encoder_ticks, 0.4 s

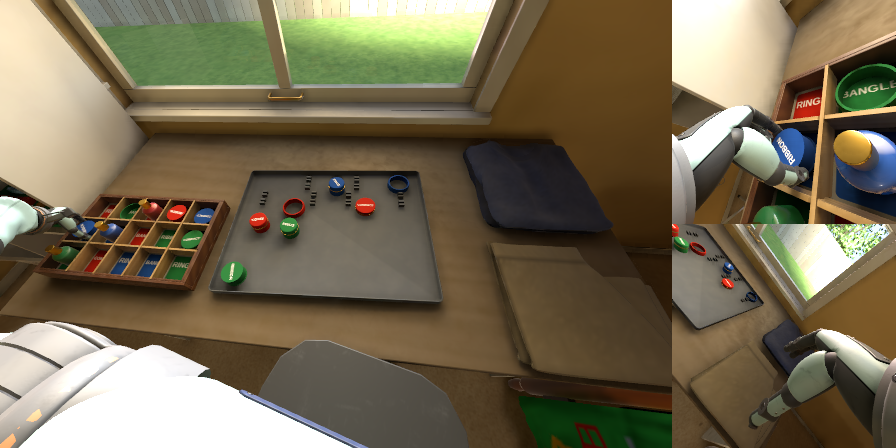R joints 88 147 -61 137 149 -67 10, 298 -362 342, -1 0 -100, 92 39 -1, 81, tips 13 -10 103, 18 89 104, 3 90 105. L joints -21 75 22 55 88 -47 28, 246 831 43, 0 0 -100, -54 -84 0, 30, tips 13 -10 105, 13 -67 106, 5 -38 53. Torso joints 200. Camera 156 27 548, 51 22 -83, 32 -95 -6
3053,3717,1351,3611,3748,1287,2161,81,13,-10,103,18,89,104,3,90,105,1806,2896,2299,2679,3052,1518,2364,30,13,-10,105,13,-67,106,5,-38,53,200

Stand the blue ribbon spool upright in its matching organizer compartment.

3052,3717,1352,3611,3748,1287,2162,81,13,-10,103,18,89,104,3,90,105,1826,2886,2285,2666,3043,1527,2354,18,13,-16,104,13,-61,105,5,-38,53,200
